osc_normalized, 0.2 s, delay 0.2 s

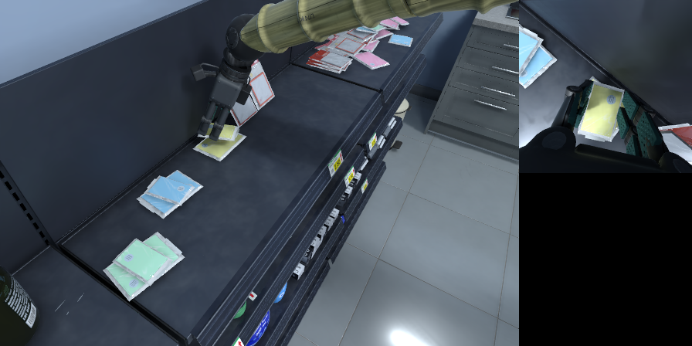R 840 -778 61, 34 -13 -93, -37 -93 0, 52. Camera 889 -92 555, -17 -70 -69, -98 21 3

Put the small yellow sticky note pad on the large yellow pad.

[0.003, -0.002, -0.003, 0.000, 0.000, 0.000, 0.25]
